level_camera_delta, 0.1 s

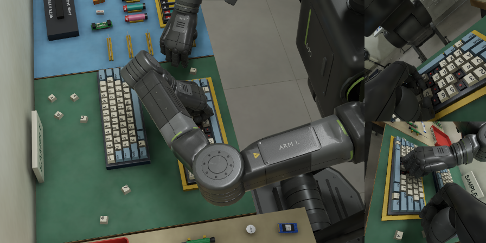R -3 1040 915, 0 100 0, -34 0 -94, 0, tips 21 44 80, 17 48 125, 6 44 74, -10 41 66, -23 39 60. L 11 1089 766, 0 100 0, -99 0 -17, 9, tips 17 -29 106, 18 -63 107, 6 -44 72, -9 -40 64, -21 -40 58. Base. Camera 1115, -1 82 58, 100 1 0

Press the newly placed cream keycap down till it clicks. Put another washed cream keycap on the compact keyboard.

Rt500500500i500500500m500500500r500500500l500500500 L500492499500499500499t500500500i500500500m500500501r500500500l501500500 B500500500
